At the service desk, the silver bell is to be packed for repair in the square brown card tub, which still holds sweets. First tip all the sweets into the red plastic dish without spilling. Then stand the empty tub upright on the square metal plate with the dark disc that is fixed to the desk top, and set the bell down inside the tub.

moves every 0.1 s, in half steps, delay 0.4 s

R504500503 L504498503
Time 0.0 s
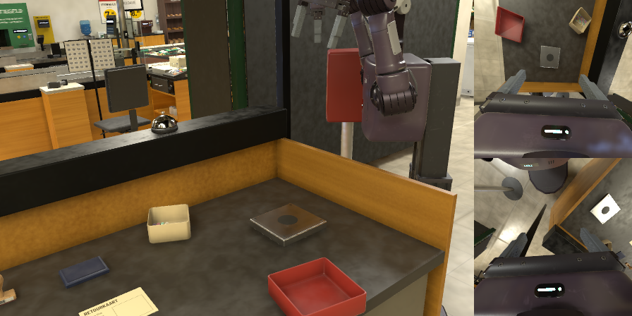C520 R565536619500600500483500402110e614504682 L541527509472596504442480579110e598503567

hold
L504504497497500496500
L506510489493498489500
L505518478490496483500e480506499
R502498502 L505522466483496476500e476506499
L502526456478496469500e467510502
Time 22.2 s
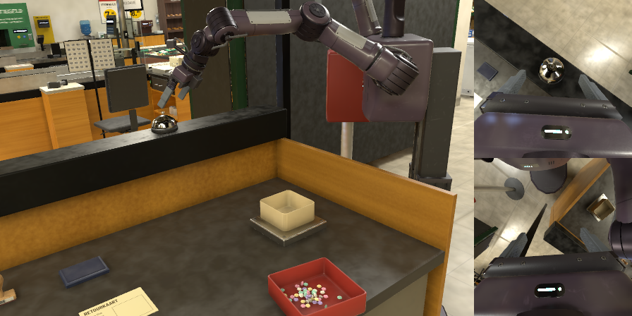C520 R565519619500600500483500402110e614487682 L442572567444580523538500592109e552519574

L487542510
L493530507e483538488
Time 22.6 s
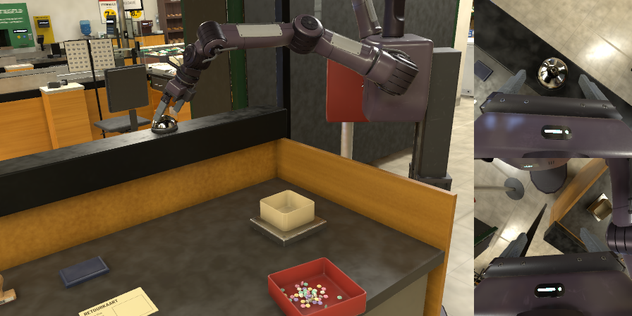C520 R564519619501600500483500402110e614487682 L436585569447582522538500592109e546529571

hold
hold
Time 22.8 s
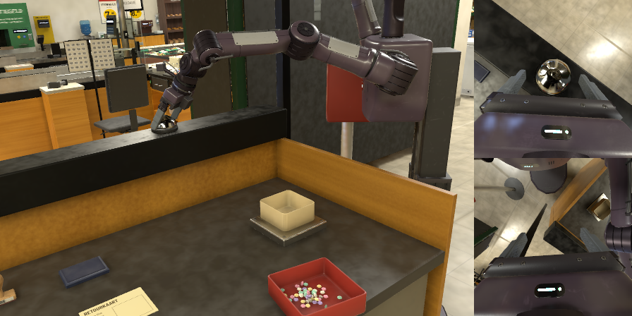C520 R564519619501600500483500402110e614487682 L434589569447582522538500593109e545532571

hold
L506498503500500500460
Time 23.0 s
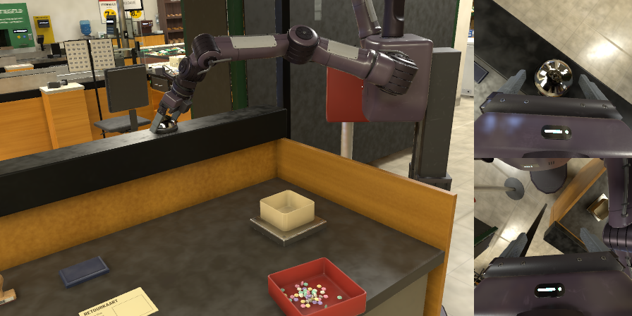C520 R565519619500600500483500402110e614486682 L434591570447582522538500593109e544534571

L506498503500500500460
L506498503500500500460
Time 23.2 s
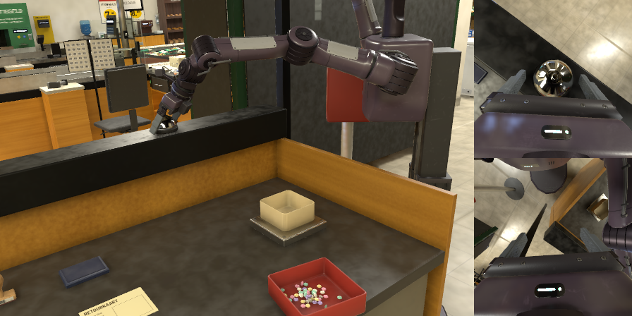C520 R565519619501600500483500402110e614487682 L433592570447582522538500593109e544534570

hold
hold
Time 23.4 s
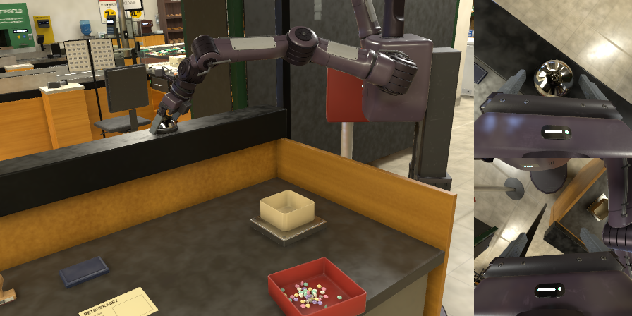C520 R565519619501600500483500402110e614487682 L433592570447582522538500593109e544534570

L506498503500500500460
L506498503500500500460
L506498503500500500490
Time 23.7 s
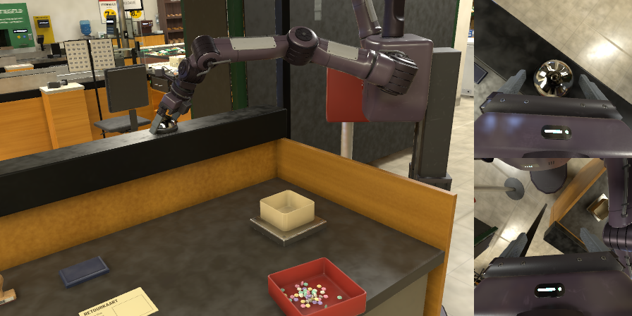C520 R565519619501600500483500402110e614487682 L433592570447582522538500593104e544534570

L508488501500502500490
L512472500500502500490
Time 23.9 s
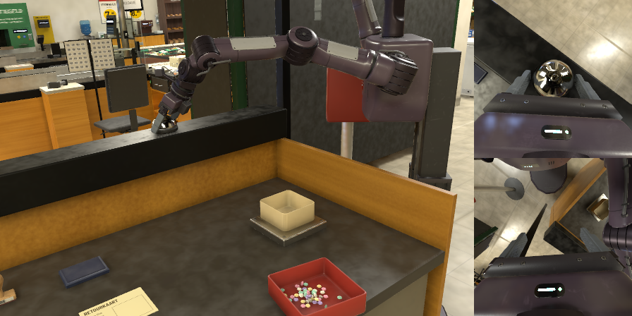C520 R565519619501600500483500402110e614487682 L433592570447582522538500593084e544534570

L514460498500500502500
L516456500
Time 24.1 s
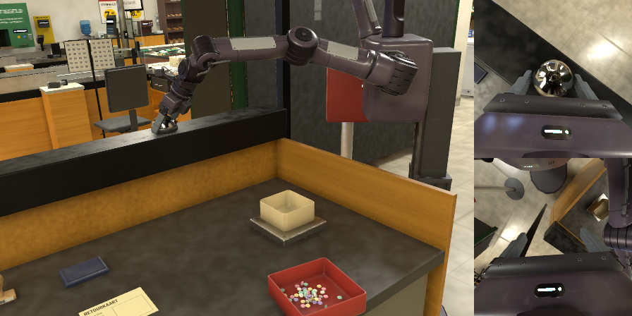C520 R565519619501600500483500402110e614487682 L433592570447582522538500593084e544534570

L514466502
L510482501
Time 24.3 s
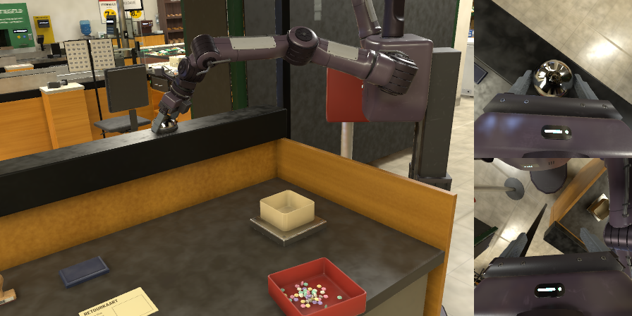C520 R564519619501600500483500402110e614487682 L434589569447582523539499592084e544533569

hold
hold
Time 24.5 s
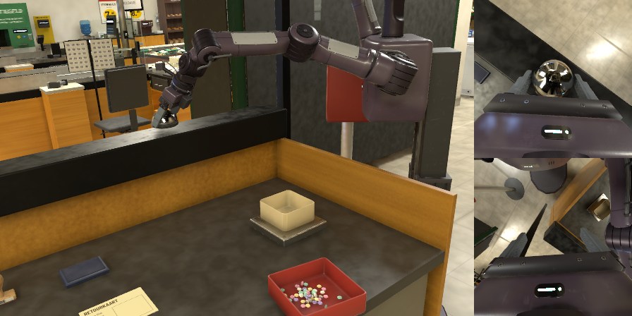C520 R565519619501600500483500402110e614487682 L435585569447582522538500592084e545530570

hold
hold
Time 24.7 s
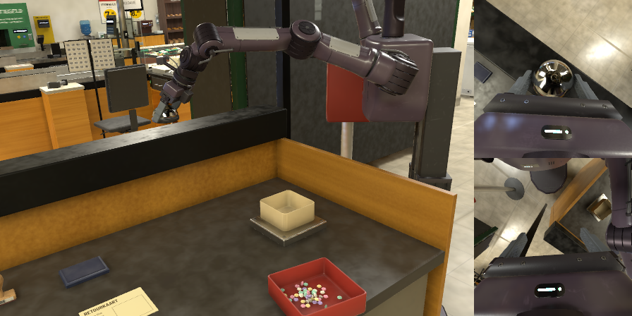C520 R565519619500600500483500402110e614487682 L435583569447582522538500592084e546529570

hold
hold
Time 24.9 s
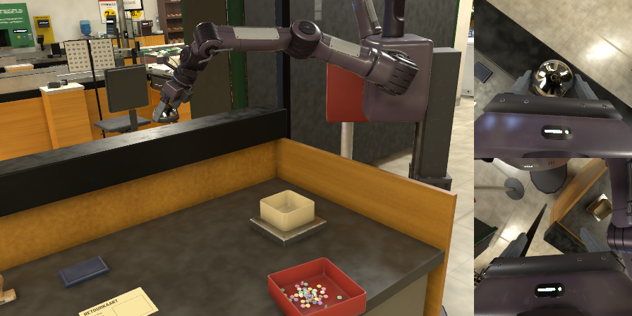C520 R565519619501600500483500402110e614487682 L435583569447582522538500592084e546530570

hold
hold
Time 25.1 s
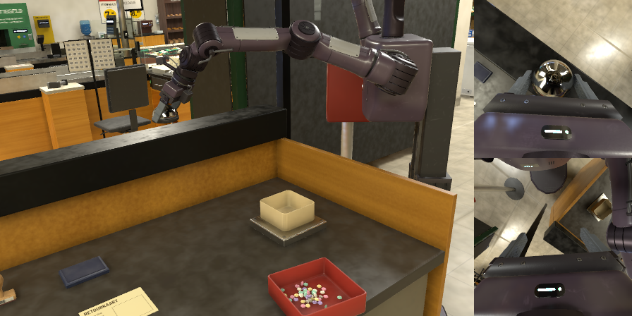C520 R564519619501600500483500402110e614487682 L435583569447582522538500592084e546529570

L508500503
hold
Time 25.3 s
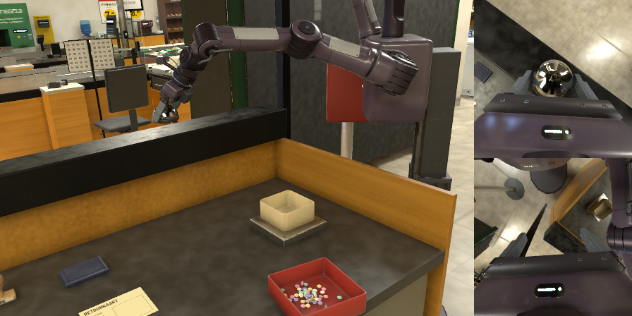C520 R565519619501600500483500402110e614487682 L435583569447582522538500592084e546529570

hold
hold
hold
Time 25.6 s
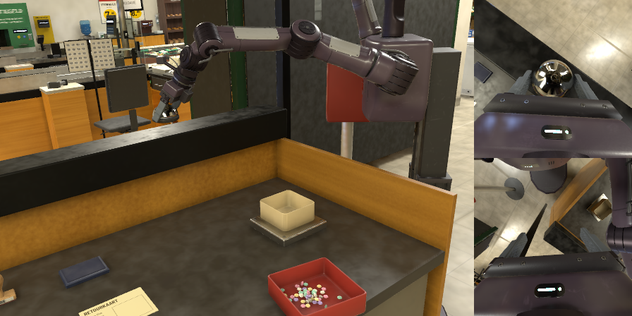C520 R565519619501600500483500402110e614487682 L435583569447582522538500592084e546529570

Le498500488
Le500492484
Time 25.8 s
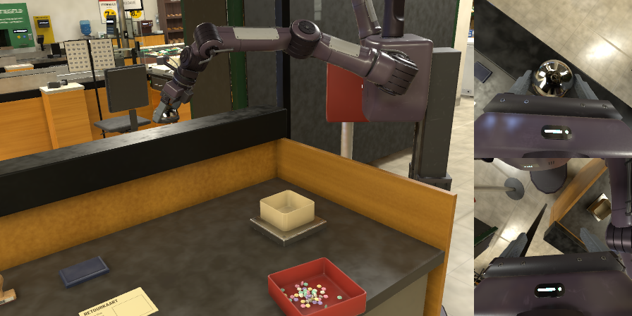C520 R565519619501600500483500402110e614487682 L435583569447582522538500592084e546529571

L506496501e504486484
Le504486484
